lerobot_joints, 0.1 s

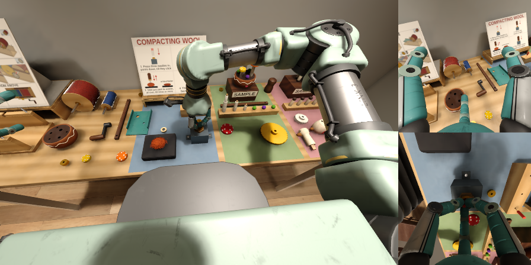R joints 101 19 -96 111 129 -101 153, 416 -25 97, 0 0 -100, 86 -51 0, 2, tips 0 -10 146, 7 4 146, -8 4 146. L joints 0 46 64 129 -124 99 -106, 384 480 271, 95 -24 -20, -16 -92 35, 142, tips 0 82 147, 71 -41 147, -71 -41 147. Torso joints 273. Base. Head -5 55. Camera 96 -4 497, 57 -5 -82, -9 -100 0
{"right_j1.pos": 100.7, "right_j2.pos": 18.7, "right_j3.pos": -96.3, "right_j4.pos": 111.2, "right_j5.pos": 129.3, "right_j6.pos": -100.6, "right_j7.pos": 153.2, "right_grip.pos": 2, "right_thumb_x.pos": 0.0, "right_thumb_y.pos": -10.0, "right_thumb_z.pos": 145.7, "right_index_x.pos": 7.5, "right_index_y.pos": 4.1, "right_index_z.pos": 145.6, "right_middle_x.pos": -7.7, "right_middle_y.pos": 4.2, "right_middle_z.pos": 145.7, "left_j1.pos": 0.0, "left_j2.pos": 45.8, "left_j3.pos": 63.9, "left_j4.pos": 129.2, "left_j5.pos": -123.8, "left_j6.pos": 98.9, "left_j7.pos": -105.9, "left_grip.pos": 100, "left_thumb_x.pos": 0.0, "left_thumb_y.pos": 82.0, "left_thumb_z.pos": 146.6, "left_index_x.pos": 71.1, "left_index_y.pos": -41.0, "left_index_z.pos": 146.5, "left_middle_x.pos": -71.1, "left_middle_y.pos": -41.0, "left_middle_z.pos": 146.5, "t1.pos": 272.7, "forward.pos": 0.0, "left.pos": 0.0, "turn_left.pos": 0.0, "pan.pos": -5.1, "tilt.pos": 54.8}

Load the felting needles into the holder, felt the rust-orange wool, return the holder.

{"right_j1.pos": 100.7, "right_j2.pos": 18.7, "right_j3.pos": -96.3, "right_j4.pos": 111.3, "right_j5.pos": 129.3, "right_j6.pos": -100.6, "right_j7.pos": 153.3, "right_grip.pos": 0, "right_thumb_x.pos": 0.0, "right_thumb_y.pos": -5.0, "right_thumb_z.pos": 143.7, "right_index_x.pos": 1.5, "right_index_y.pos": 0.1, "right_index_z.pos": 142.6, "right_middle_x.pos": -1.7, "right_middle_y.pos": 0.2, "right_middle_z.pos": 142.7, "left_j1.pos": 0.0, "left_j2.pos": 45.8, "left_j3.pos": 63.9, "left_j4.pos": 129.2, "left_j5.pos": -123.8, "left_j6.pos": 98.9, "left_j7.pos": -105.9, "left_grip.pos": 100, "left_thumb_x.pos": 0.0, "left_thumb_y.pos": 82.0, "left_thumb_z.pos": 146.6, "left_index_x.pos": 71.1, "left_index_y.pos": -41.0, "left_index_z.pos": 146.5, "left_middle_x.pos": -71.1, "left_middle_y.pos": -41.0, "left_middle_z.pos": 146.5, "t1.pos": 272.7, "forward.pos": 0.0, "left.pos": -0.2, "turn_left.pos": 0.0, "pan.pos": -5.1, "tilt.pos": 54.7}
